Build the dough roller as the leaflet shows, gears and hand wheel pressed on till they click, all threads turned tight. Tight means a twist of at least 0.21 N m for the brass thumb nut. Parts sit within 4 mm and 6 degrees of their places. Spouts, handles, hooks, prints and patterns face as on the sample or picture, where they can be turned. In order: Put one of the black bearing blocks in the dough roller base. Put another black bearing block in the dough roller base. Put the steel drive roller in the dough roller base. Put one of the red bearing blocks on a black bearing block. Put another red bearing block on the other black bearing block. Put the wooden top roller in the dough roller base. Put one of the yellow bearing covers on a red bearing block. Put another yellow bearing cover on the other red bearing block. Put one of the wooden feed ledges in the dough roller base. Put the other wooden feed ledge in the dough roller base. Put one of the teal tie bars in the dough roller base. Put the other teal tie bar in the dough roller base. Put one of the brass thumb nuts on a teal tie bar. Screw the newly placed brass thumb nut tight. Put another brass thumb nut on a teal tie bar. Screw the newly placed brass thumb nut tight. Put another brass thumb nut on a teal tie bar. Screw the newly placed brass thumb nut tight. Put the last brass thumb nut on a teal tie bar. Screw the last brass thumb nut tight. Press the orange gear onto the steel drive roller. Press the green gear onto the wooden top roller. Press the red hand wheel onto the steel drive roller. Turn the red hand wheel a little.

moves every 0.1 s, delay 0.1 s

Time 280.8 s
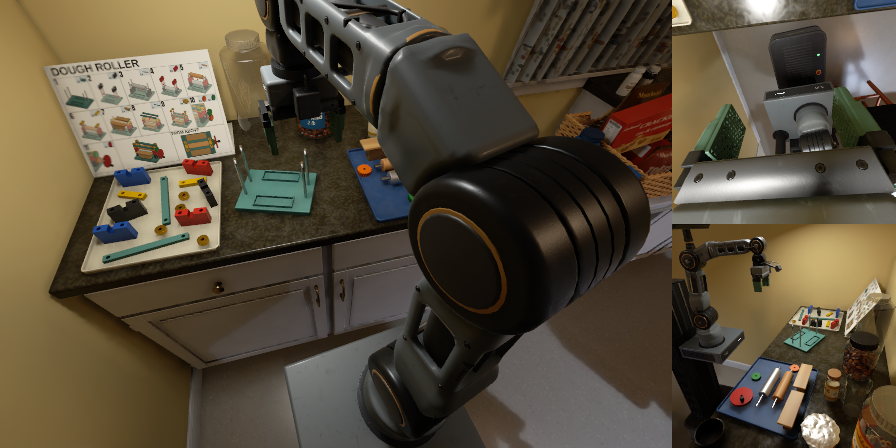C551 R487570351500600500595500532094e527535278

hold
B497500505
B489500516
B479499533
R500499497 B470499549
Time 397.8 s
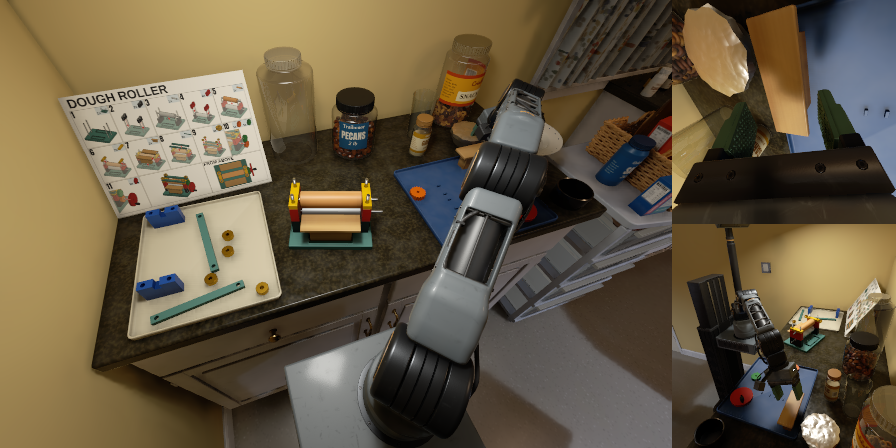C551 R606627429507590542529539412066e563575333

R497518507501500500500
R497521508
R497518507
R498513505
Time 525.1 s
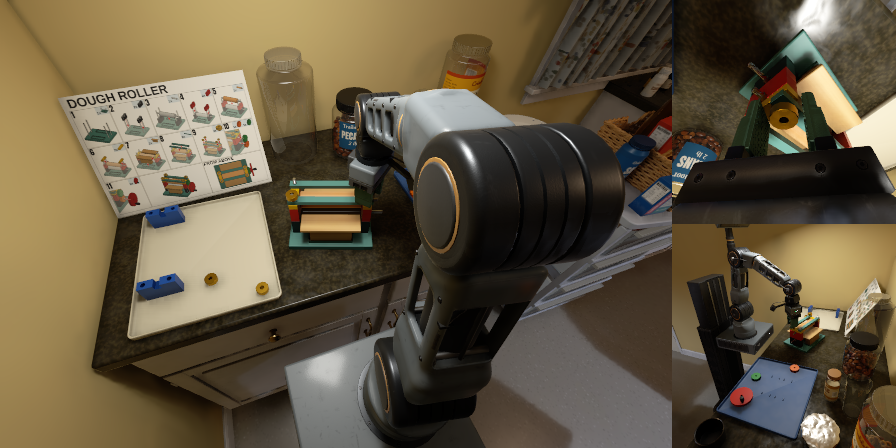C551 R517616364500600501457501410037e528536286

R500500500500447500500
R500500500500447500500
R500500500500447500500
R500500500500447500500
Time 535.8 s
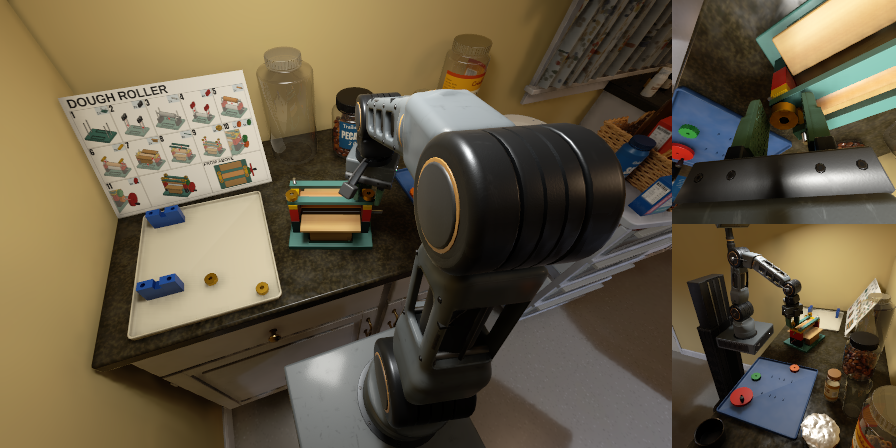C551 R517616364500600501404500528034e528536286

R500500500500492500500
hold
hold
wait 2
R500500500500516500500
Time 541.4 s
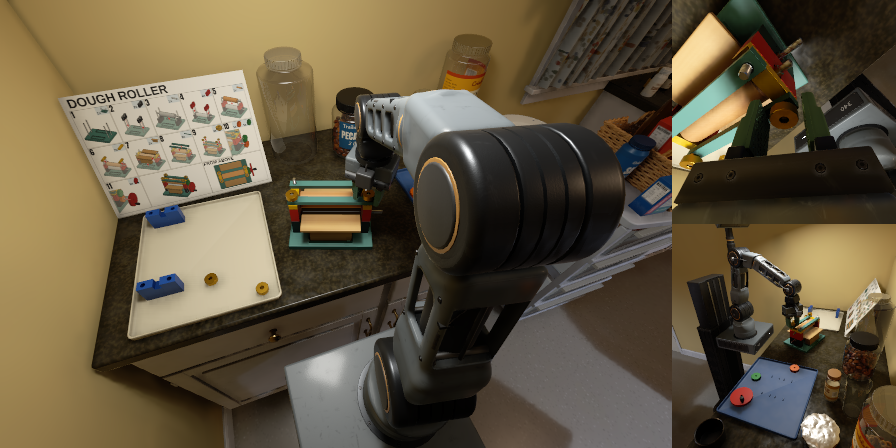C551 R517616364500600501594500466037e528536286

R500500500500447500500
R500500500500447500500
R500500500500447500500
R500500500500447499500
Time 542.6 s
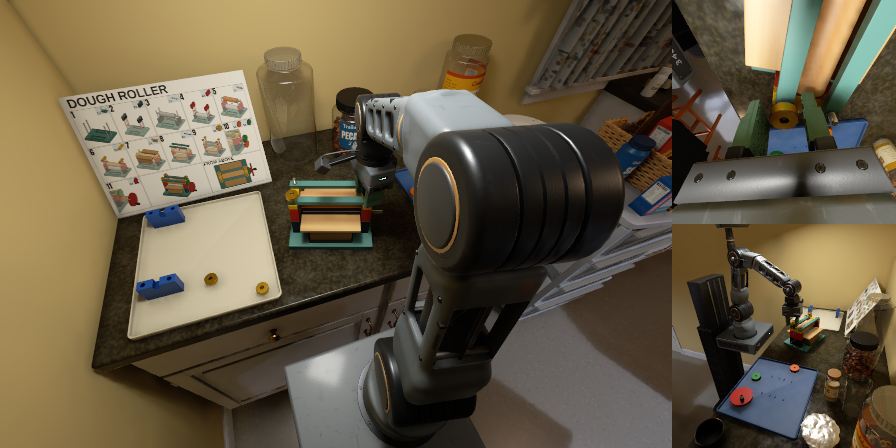C551 R517616364500600501456499590037e528536286

R500500500500448500463
R500500500500453500500
R500499500500460500500
R500499500500476500500
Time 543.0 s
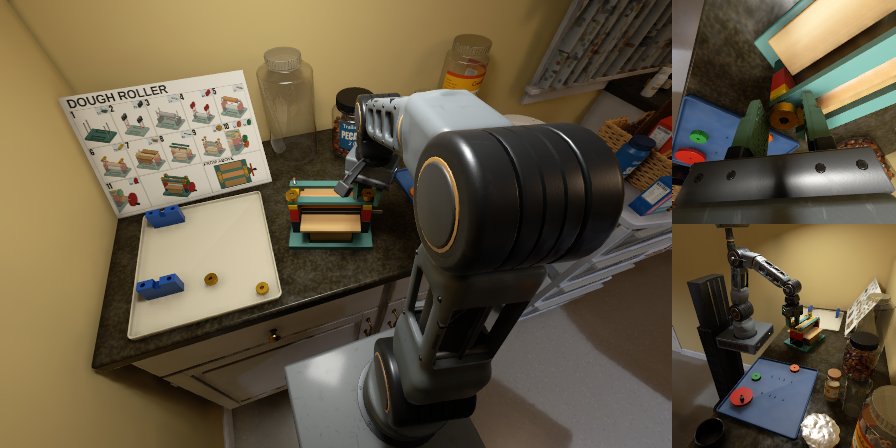C551 R517616364500600500407500536037e528536286

hold
R500500500500499500500
hold
hold
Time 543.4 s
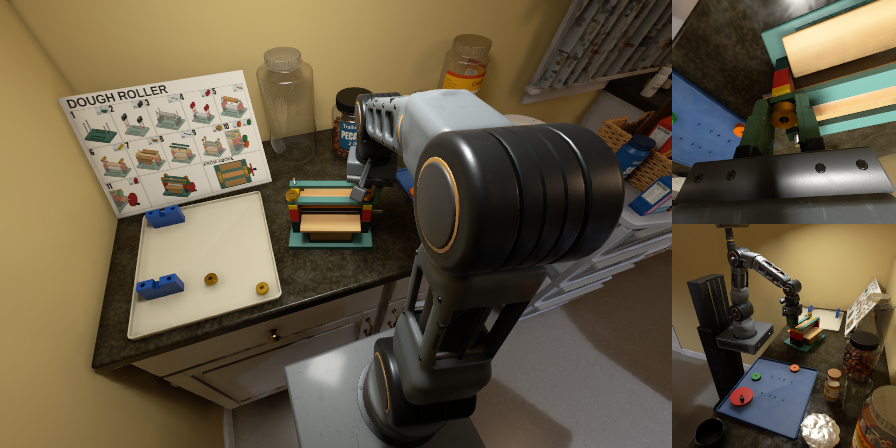C551 R517616364500600500401500515025e528536286

hold
R500500500500517500500
R500500500500534500500
R500500500500544500500
R500501500500550500500
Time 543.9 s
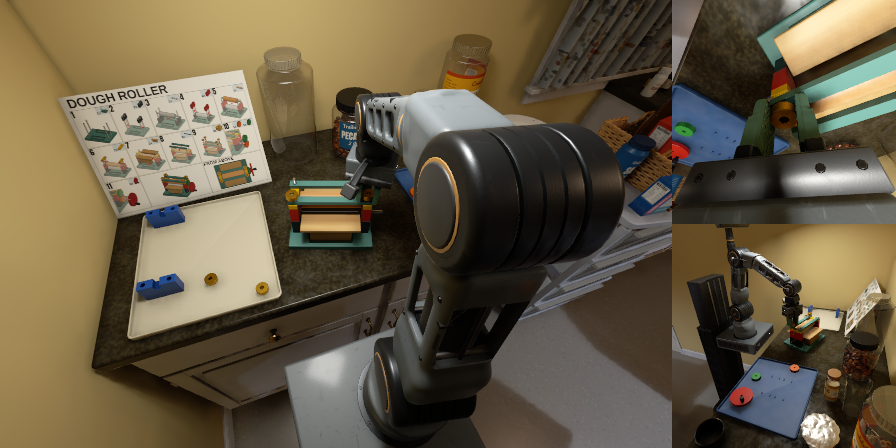C551 R517616364500600500408500538025e528536286

R500501500500553500500
R500501500500553500500
R500501500500553500500
R500501500500553500500
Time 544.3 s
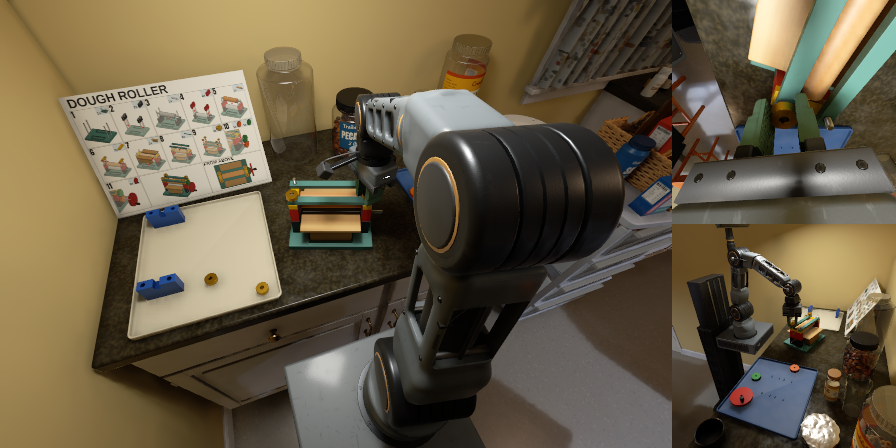C551 R517616364500600500469499595025e528536286

R500501500500553500500
R500501500500553500500
R500501500500553500500
R500501500500553500500
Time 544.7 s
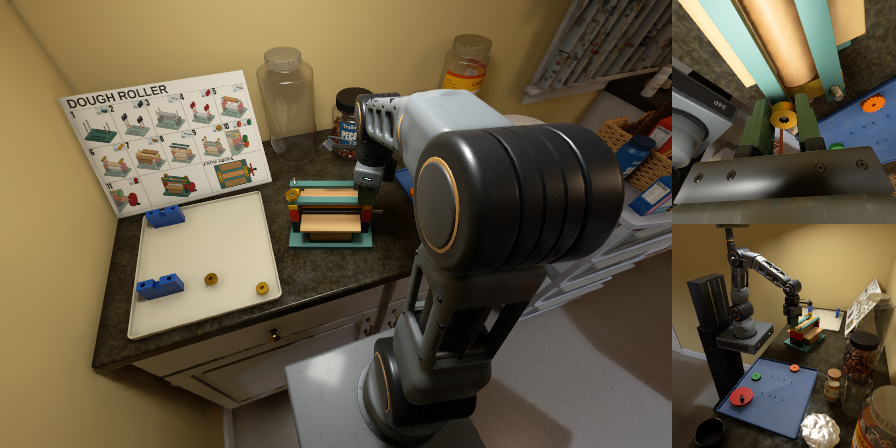C551 R517616364500600501536499593025e528536286

R500501500500553500500
R500501500500553500500
R500501500500553500500
R500501500500553500500
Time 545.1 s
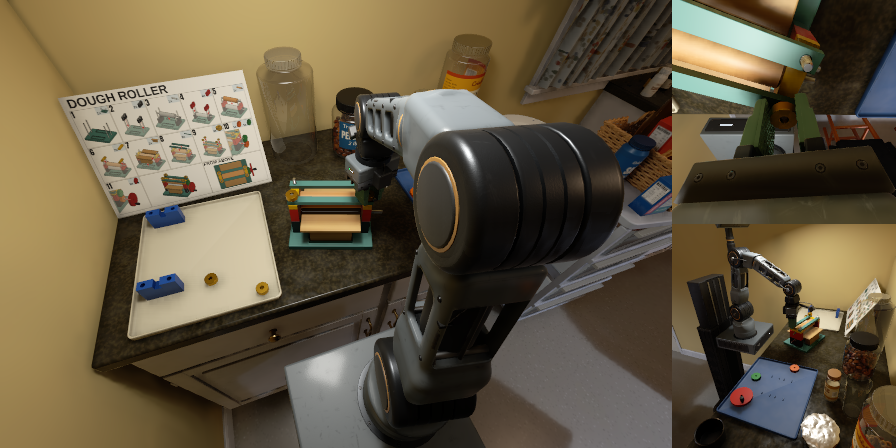C551 R517616364500600501592500540025e528536286

R500501500500553500500
R500501500500553500500
R500501500500553500500
R500501500500553500500
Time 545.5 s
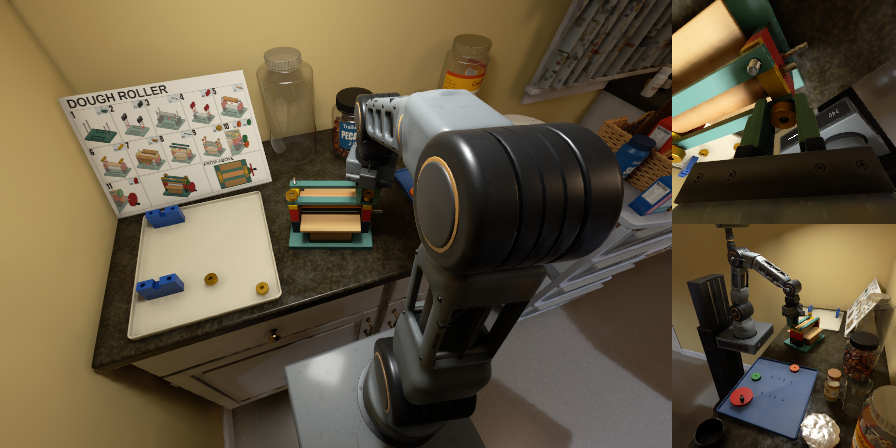C551 R517616364500600500593500463025e528536286

R500501500500553500500
R500501500500553500500
R500501500500553500500
R500501500500553500500
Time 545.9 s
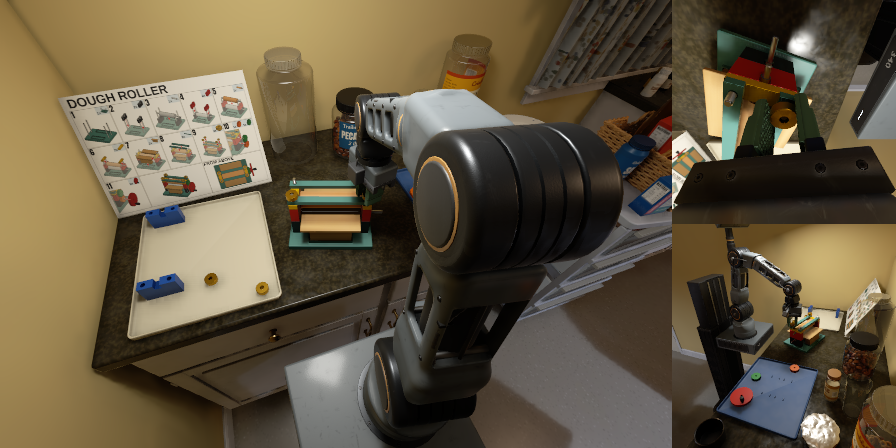C551 R517616364500600500539500408025e528536286

R500501500500554500500
R500501500500553500500
R500501500500553500500
R500501500500552500512
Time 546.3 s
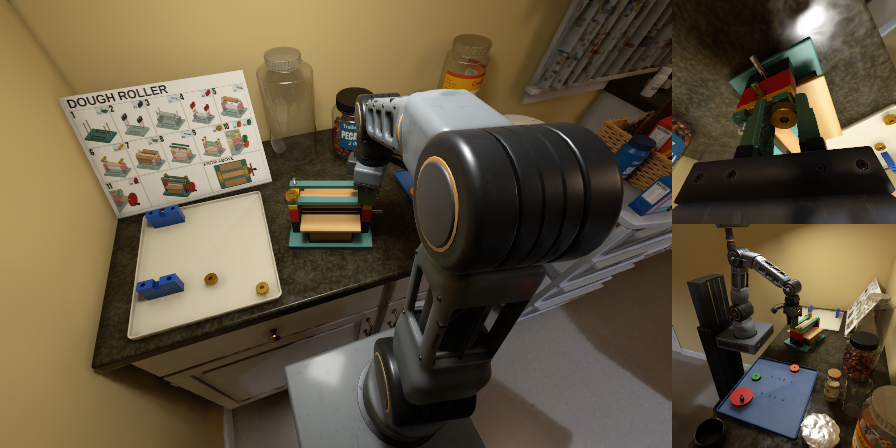C551 R517616364500600500462500407025e528536286

R500501500500548500500
R500501500500540500500
R500501500500524500500
hold
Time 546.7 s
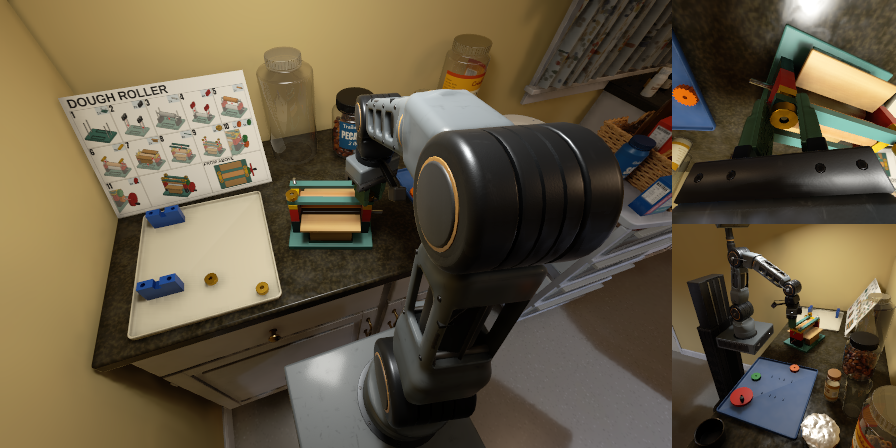C551 R517616364500600500412500453032e528536286

hold
hold
hold
hold
R500500500500484500500
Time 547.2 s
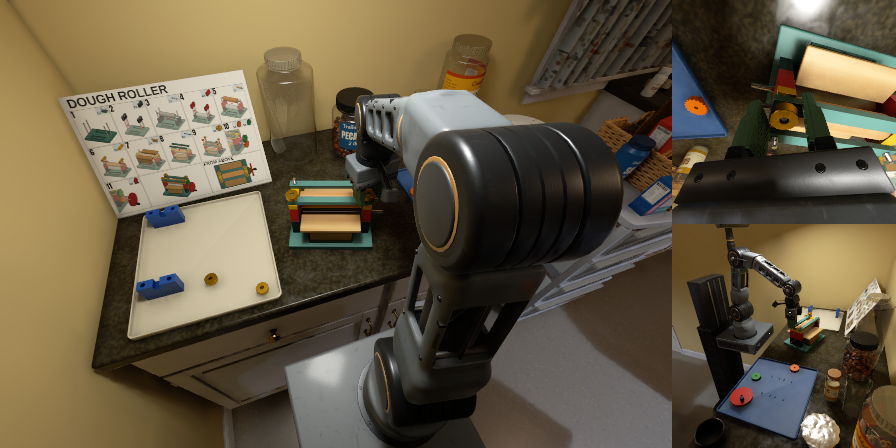C551 R517616364500600500409500460037e528536286

R500499500500467500500
R500499500500455500500
R500500501500450500500
R500500501500448500500
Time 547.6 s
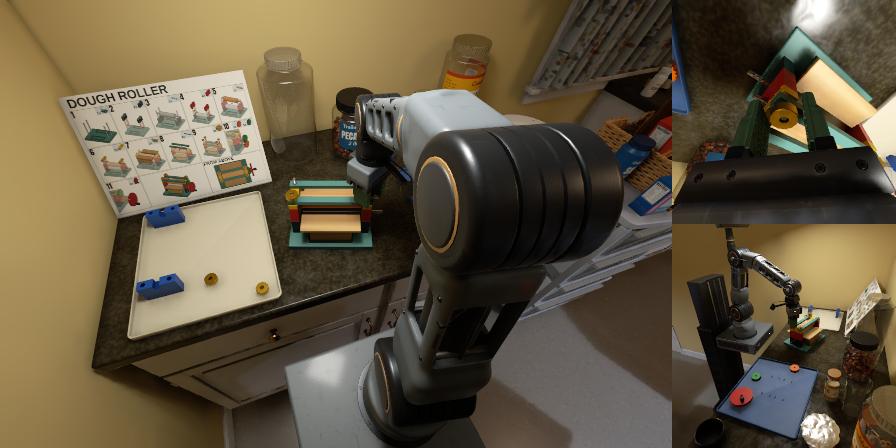C551 R517616364500600500440500420037e528536286

R500500500500447500500
R500500499500447500500
R500500500500447500500
R500500500500447500500
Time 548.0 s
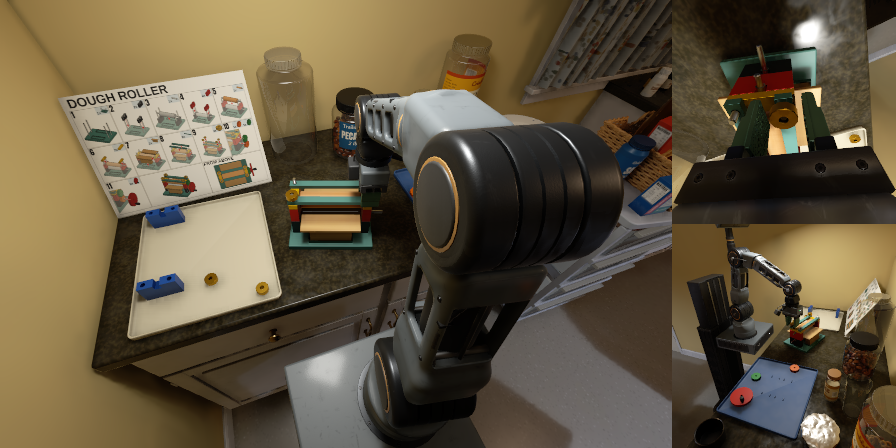C551 R517616364500600500514500401037e528536286

R500500500500447500500
R500500500500447500500
R500500500500447500500
R500500500500447500500
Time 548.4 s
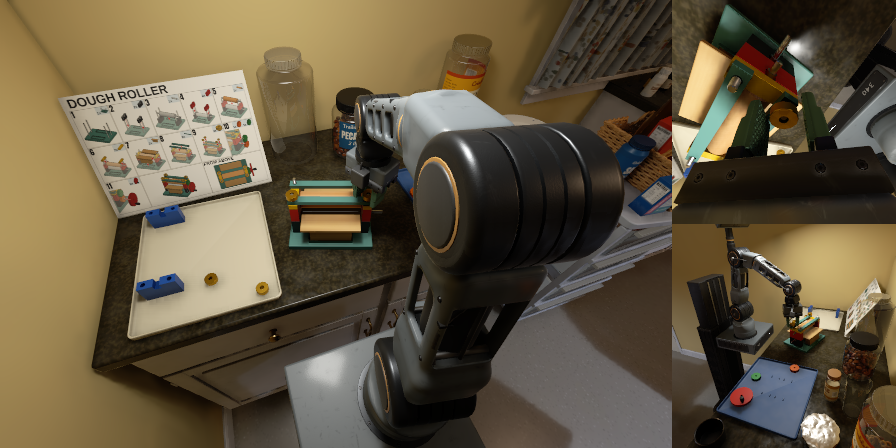C551 R517616364500600501580500440037e528536286

R500500500500447500500
R500500500500447500500
R500500500500447500500
R500500500500447500500
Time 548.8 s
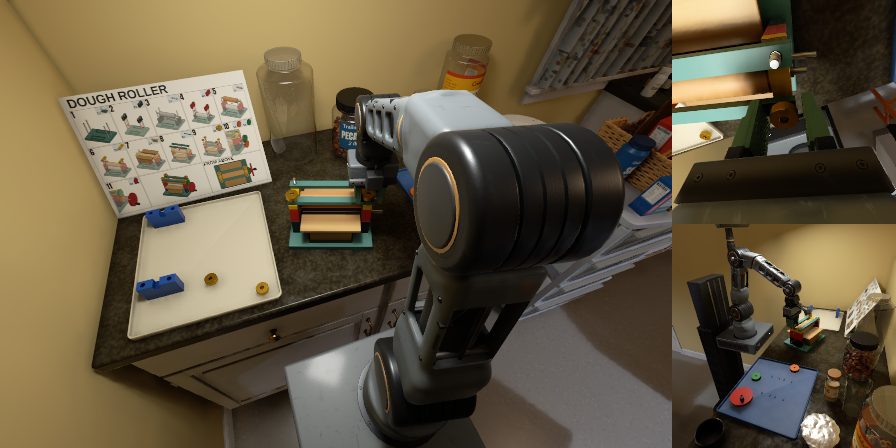C551 R517616364500600501599500515037e528536286

R500500500500447500500
R500500500500447499500
R500500500500447499500
R500500500500447500500
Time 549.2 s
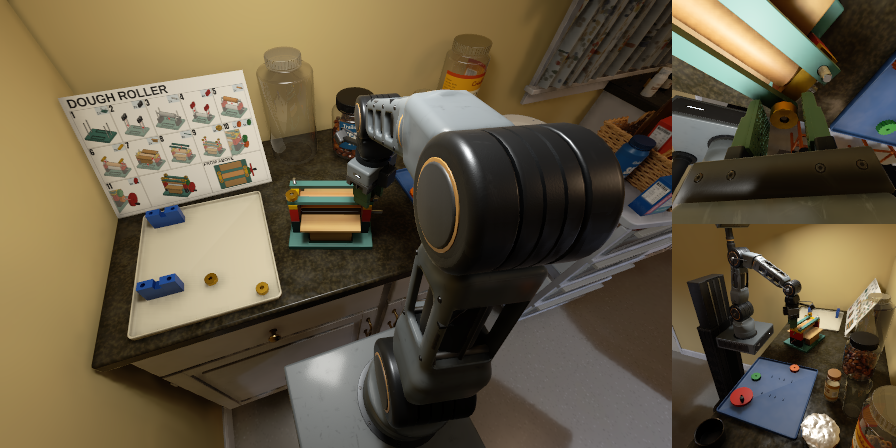C551 R517616364500600501559499581037e528536286

R500500500500447500500
R500500500500447500500
R500500500500447500500
R500500500500447500500
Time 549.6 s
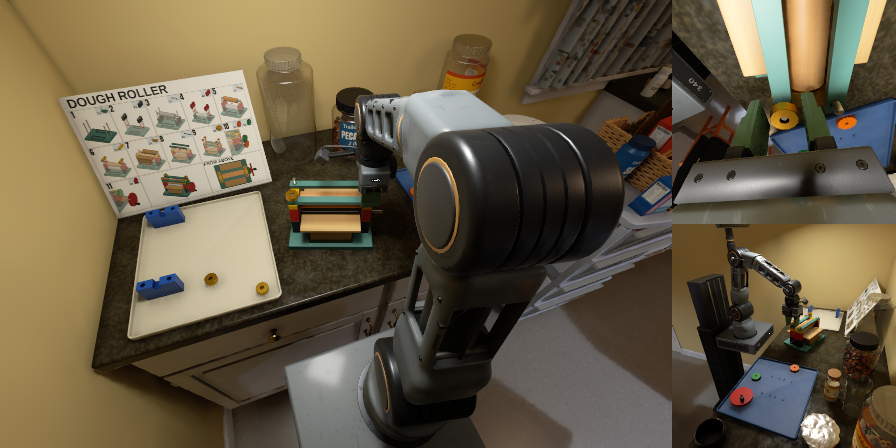C551 R517616364500600501484499599037e528536286

R500500500500447500500
R500500500500447500500
R500500500500448500463
R500500500500453500500
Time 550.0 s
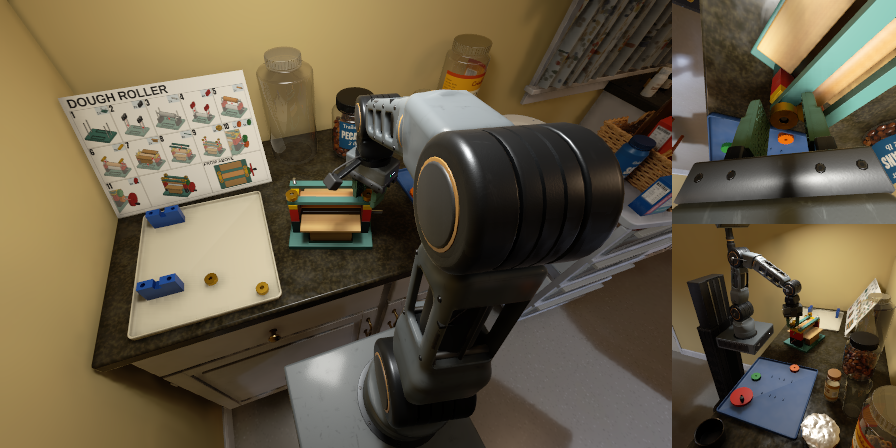C551 R517616364500600500419500559037e528536286

R500500500500460500500
R500500500500476500500
hold
R500500500500499500500
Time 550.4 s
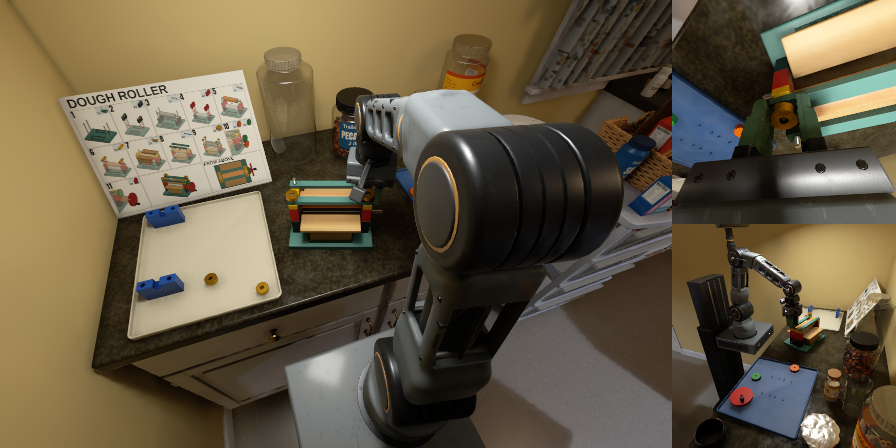C551 R517616364500600500401500515026e528536286

hold
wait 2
R500500500500516500500
R500500500500532500500
R500500500500543500500
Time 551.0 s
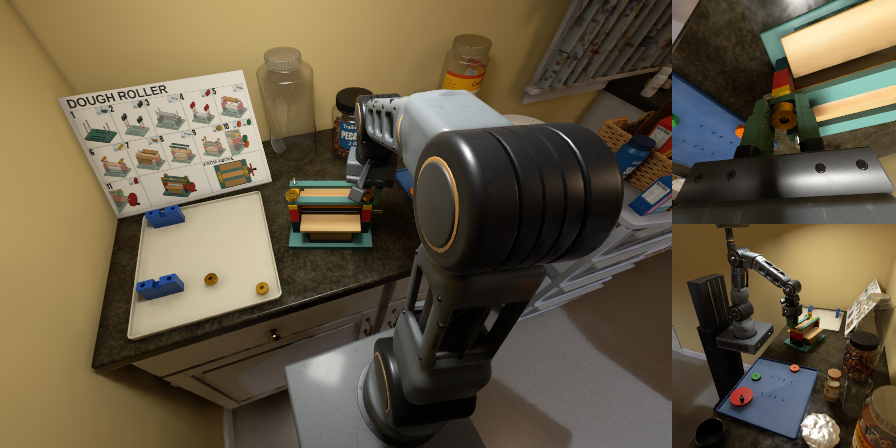C551 R517616364500600500403500524025e528536286

R500500500500548500500
R500500500500550500500
R500500500500551500500
R500500500500551500500
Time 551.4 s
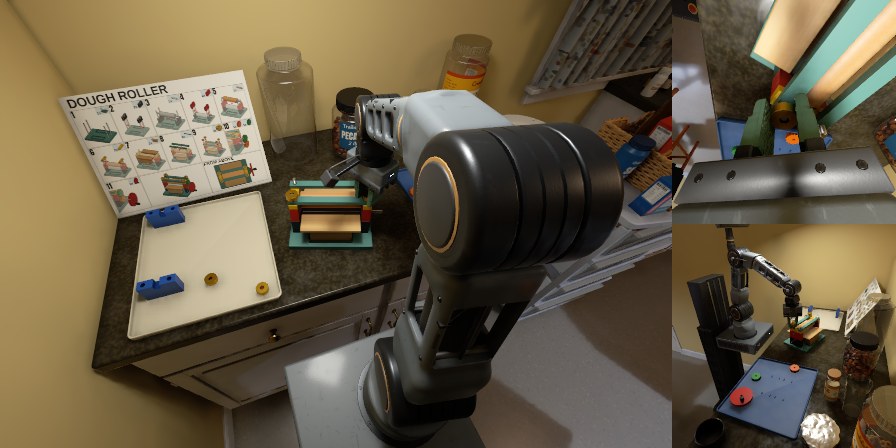C551 R517616364500600500440500580025e528536286

R500500500500551500500
R500500500500551500500
R500500500500551500500
R500500500500551500500
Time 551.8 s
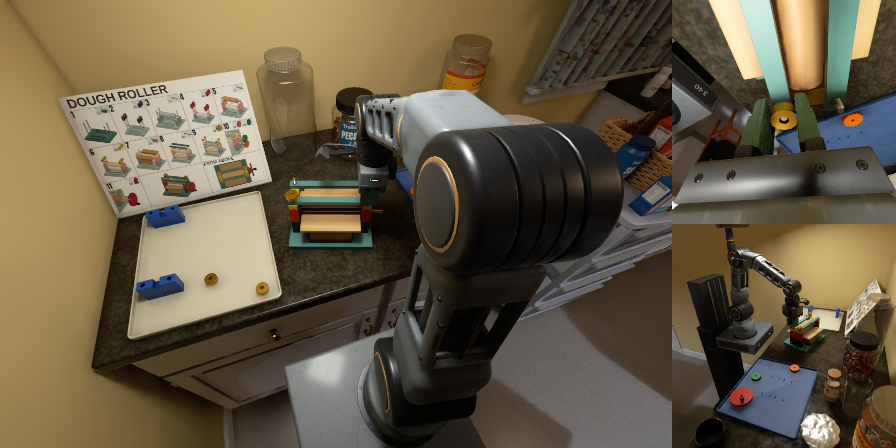C551 R517616364500600501511499599025e528536286

R500500500500551500500
R500500500500551500500
R500500500500551500500
R500500500500551500500
